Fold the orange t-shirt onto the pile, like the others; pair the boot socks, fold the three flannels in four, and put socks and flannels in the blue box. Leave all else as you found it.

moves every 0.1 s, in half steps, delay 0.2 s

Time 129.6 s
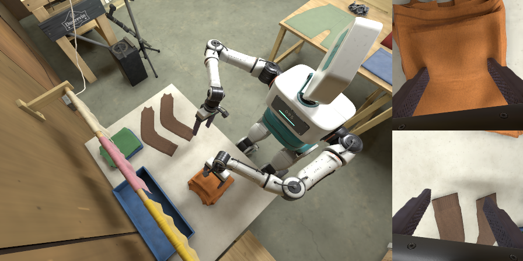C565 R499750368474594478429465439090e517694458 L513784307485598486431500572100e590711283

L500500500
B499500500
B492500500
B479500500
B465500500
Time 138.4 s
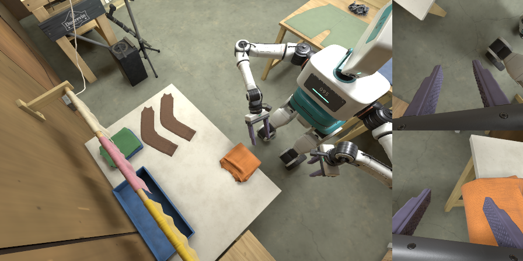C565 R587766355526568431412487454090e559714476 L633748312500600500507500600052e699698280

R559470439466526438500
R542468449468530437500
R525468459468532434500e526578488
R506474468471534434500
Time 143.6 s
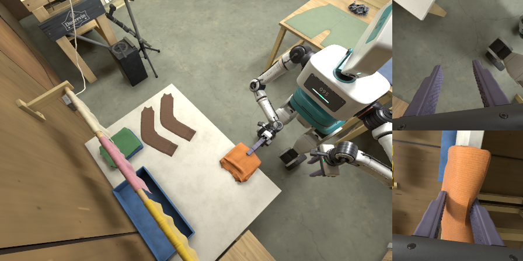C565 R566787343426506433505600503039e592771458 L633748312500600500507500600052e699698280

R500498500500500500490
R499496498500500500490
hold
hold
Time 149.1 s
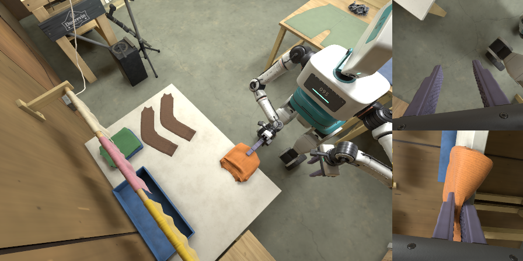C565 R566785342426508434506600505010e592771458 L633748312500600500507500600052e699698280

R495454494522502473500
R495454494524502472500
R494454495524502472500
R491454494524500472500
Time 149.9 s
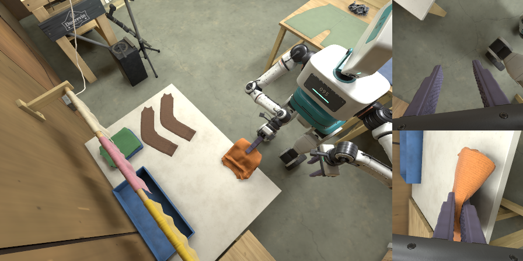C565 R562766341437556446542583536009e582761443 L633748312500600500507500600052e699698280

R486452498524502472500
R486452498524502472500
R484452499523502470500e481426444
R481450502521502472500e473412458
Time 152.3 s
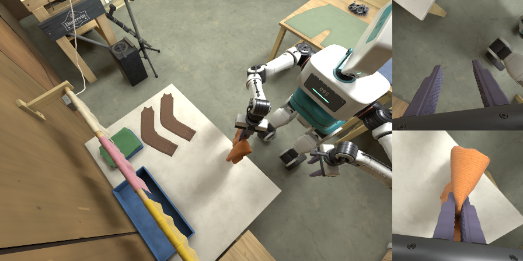C565 R550732346490599491597508478009e569699418 L633748312500600500507500600052e699698280

R498500501500502500500
hold
R500500503500508500500
R499498506497524500500e494486515
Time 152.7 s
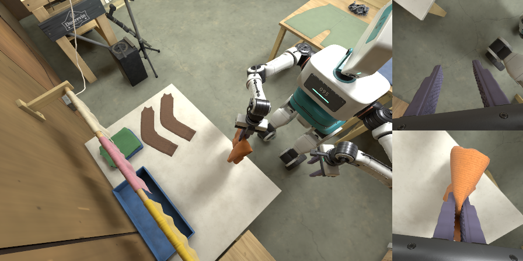C565 R550732346490599491597508478009e569699418 L633748312500600500507500600052e699698280

R496498505495534496500e491478522
R496496505495536496500e494476515
R498498504496536495500e497480510
R498498504496536495500e498484511
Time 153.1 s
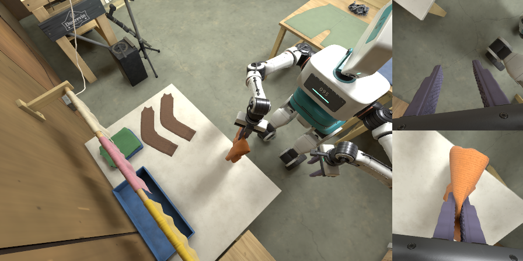C565 R549732347489599491593507464009e568696420 L633748312500600500507500600052e699698280

R497498502495536496500e497484510
R497498502495536496500
R498498504495536496500
R498502504498536497500e500496503
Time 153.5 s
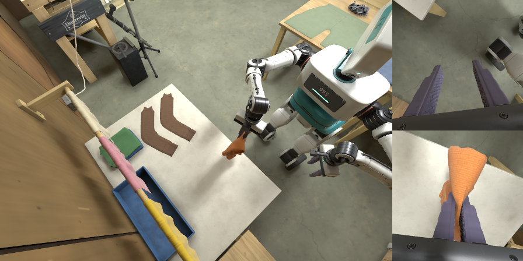C565 R549731347489599491578502437009e567692422 L633747312500600500507500600052e699698280

R497500502498536497500
R497498502496536498500
R498500504495538496500
R498500504496536495500
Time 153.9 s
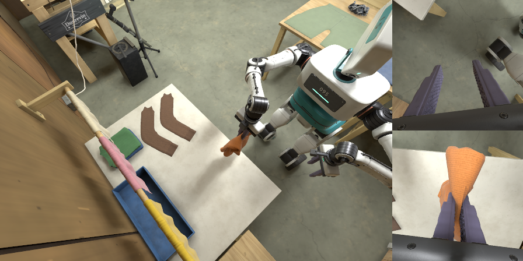C565 R548731348489599491558499418009e567692423 L633748312500600500507500600052e699698280

R498500504496536495500
R498500501496536498500
R497500502496536498500
R497500502498536497500
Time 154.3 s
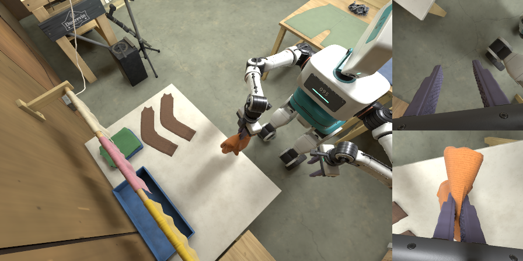C565 R548731349490599491536495407009e567692424 L633748312500600500507500600052e699698280

R498500504496536495500
R500500503495536496500
R497498502496536498500
R497498502496536498500
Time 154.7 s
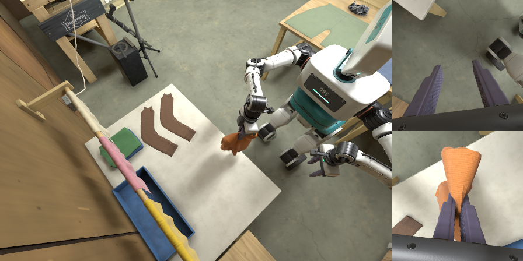C565 R547731350490599491506492401009e566693424 L633748312500600500507500600052e699698280

R498500501495536496500e498496507
R500500503493536498500
R498498501493536498500
R498500501493536498500
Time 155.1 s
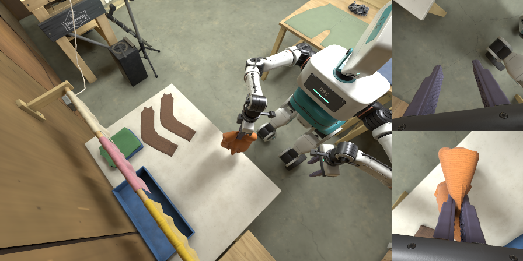C565 R547731350489599491482489402009e566693425 L633748312500600500507500600052e699698280

R498500501493536498500
R500500503492536499500
R498500504493536500500
R497500502494536499500
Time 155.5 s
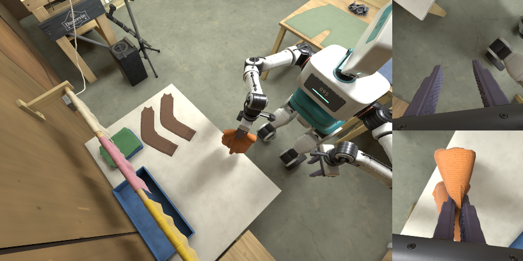C565 R546731350488599489457484411009e565694426 L633748312500600500507500600052e699698280

R500500500493534498500
R500500500493530498500
R498498501494524499500
R498498501497516500500
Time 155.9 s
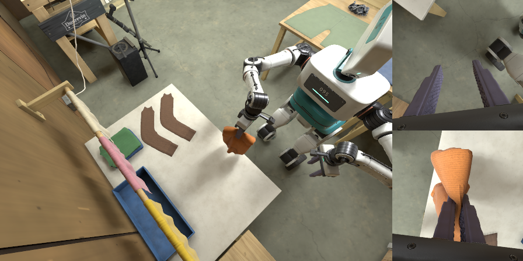C565 R546731351485598487433480429009e564695428 L633748312500600500507500600052e699698280

R500500500500508500500
hold
hold
hold
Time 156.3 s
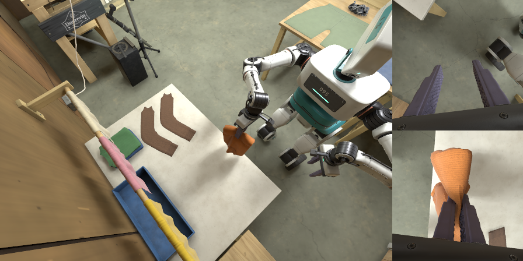C565 R546731351484598487426479436009e564696428 L633748312500600500507500600052e699698280

hold
hold
hold
hold
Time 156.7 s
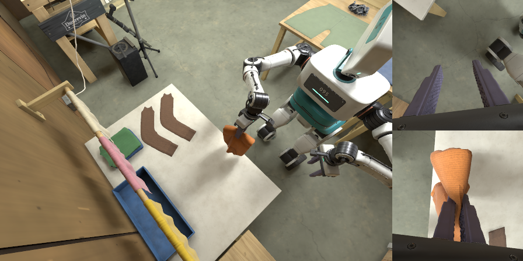C565 R546731351484598487426479436009e564696428 L633748312500600500507500600052e699698280

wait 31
R495500494497502502500
R491500484494502505500
R486500471490500510500
R479502458488500514500e504498495
R477504452486500518500
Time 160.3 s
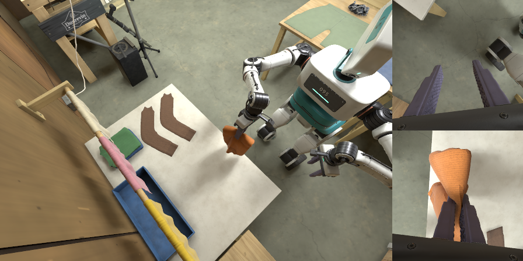C565 R545731349482597485426477437009e564696428 L633748312500600500507500600052e699698280

R477504452484500519500
R481506454485500516500
R481508454485500516500
R482508456485500516500
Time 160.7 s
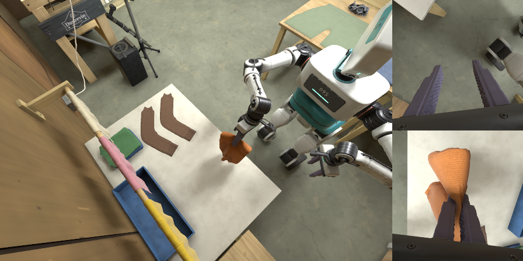C565 R540732339471592475430462440009e565697426 L633748312500600500507500600052e699698280

R483508458485500516500
R485510456485500516500
R485514456485500516500
R485520454486500515500
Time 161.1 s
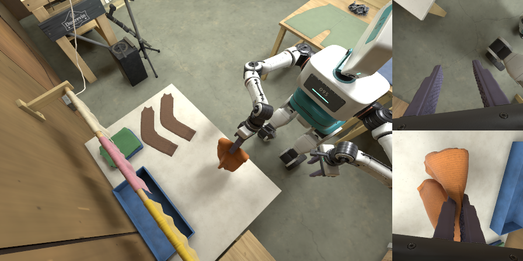C565 R536734330460585466435448445009e565700424 L633748312500600500507500600052e699698280

R487524452488500514500
R488530454488500514500e507520482
R489532458488500514500e506518488
R495534469488500514500
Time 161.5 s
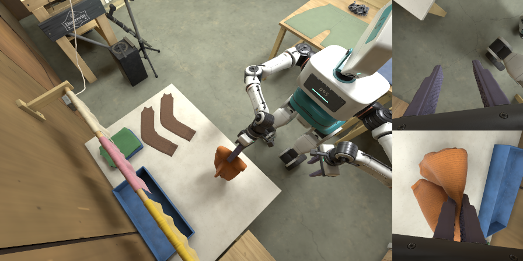C565 R533738320451577458442436450009e567704421 L633748312500600500507500600052e699698280

R499536478488500514500
R507536492488500511500
R516538505490500510500
R526540515491500512500
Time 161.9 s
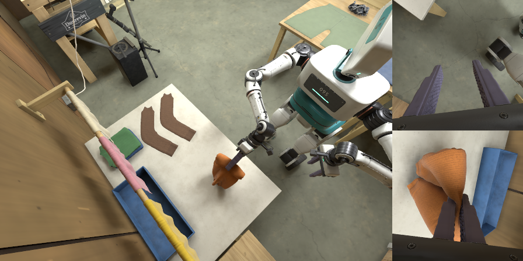C565 R532745313445569453448427456008e568709419 L633748312500600500507500600052e699698280

R530542520491500512500e495554526
R530540523492500509500e500568527
R527538522492500509500e505570526
R527536522491500512500e509568526
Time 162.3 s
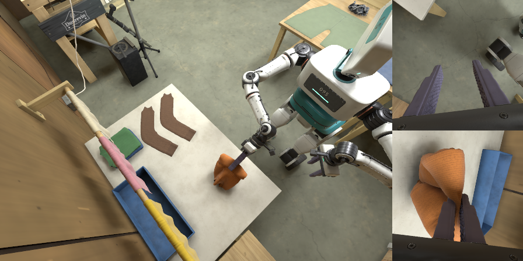C565 R537755315439559447455419462008e566719425 L633747312500600500507499600052e699698280

R528534524490500513500e511566529
R529530526490502513500e516566528
R529530526491502512500e520566527
R531530525491500512500e524564529
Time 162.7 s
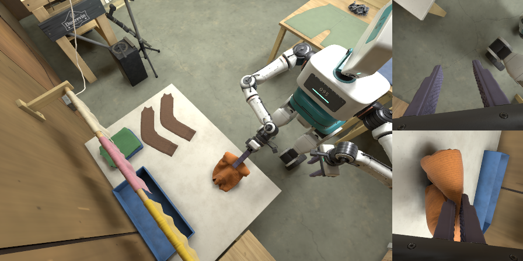C565 R543763320435550443462414467008e567734431 L633748312500600501507499600052e699698280

R532530526490500513500e528564531
R530528527490500513500e532562533
R530528527490500513500e535560534
R532526526488500514500e538558534
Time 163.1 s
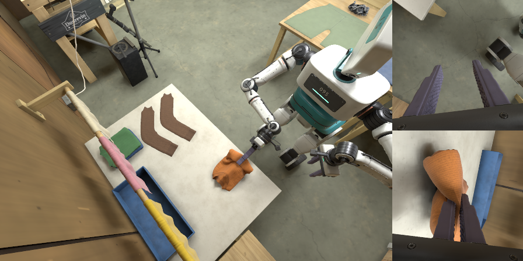C565 R549768325431542441468409473008e573748437 L633747312500600500507499600052e699698280

R533526528488500514500e543558535
R533524528488500514500e547554537
R533524528486500515500e550550537
R533524528486500515500e557550540
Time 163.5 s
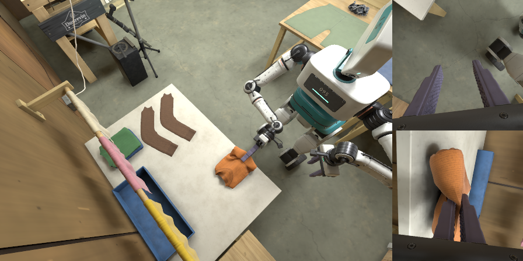C565 R557775332427529437478404482008e581761445 L633748312500600501507499600052e699698280

R532524526486500515500e577556543
R527522522488500514500e602562544
R522522519488500514500e623560538
R515518514491502512500e614544525
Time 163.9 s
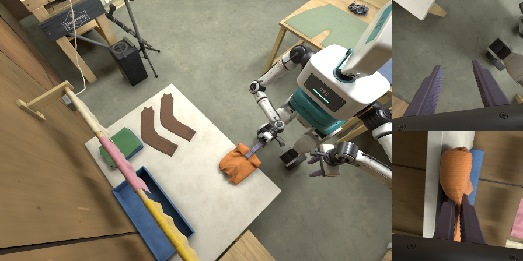C565 R564781338425515435488401491008e594772454 L633748312500600501507499600052e699698280

R510514510e588526514
R504508505500500503500e548510507
hold
hold
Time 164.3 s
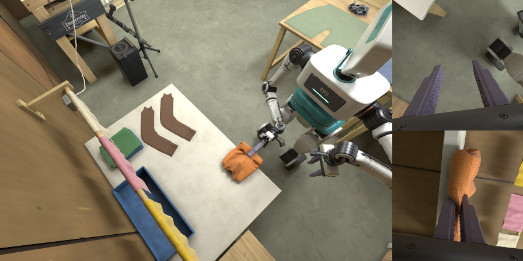C565 R568785341424505435495400497008e617782460 L633748312500600500507499600052e699698280

hold
hold
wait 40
L486500501498498501500
L468500501498494504500
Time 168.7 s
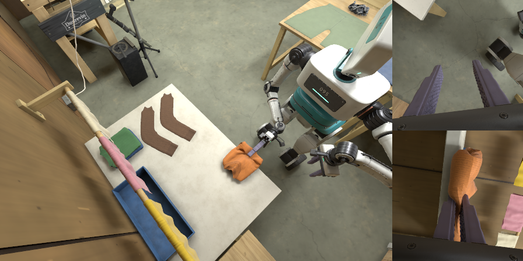C565 R568785341424505435496400497008e619782460 L633748312500600500507500600052e699698280

L443502500498488507500
L422504499496482508503
L412506498494480509500
L411508501496480511504
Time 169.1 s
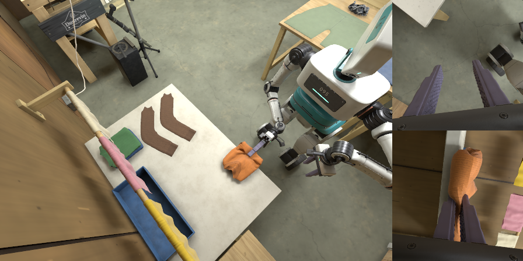C565 R568785341424505435496400497008e619782460 L626748312497600499502501600052e694697280

L414508502494480512500
L416510500494480512500e443494517
L418512504495480514500e449494518
L421512504495480514503
